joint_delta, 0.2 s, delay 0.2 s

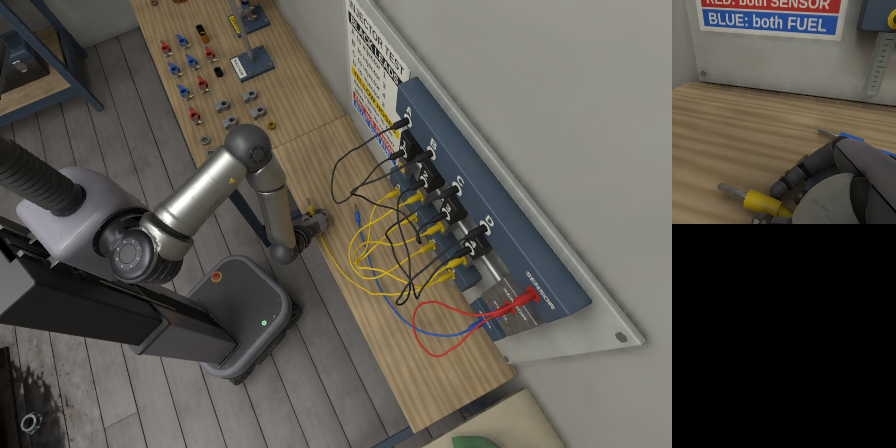R joints 105 -1 -22 125 -26 80 74, 417 -203 811, 35 60 -71, 85 -53 -2, 8, tips 13 24 104, 14 53 105, 6 36 62, -8 33 55. Torso joints 778. Base. Camera 174 -617 1819, 24 31 -92, 66 -75 -8

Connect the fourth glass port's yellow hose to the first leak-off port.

R496499504495500492501498t500504499i499498499m499500500r500500500 B500500500
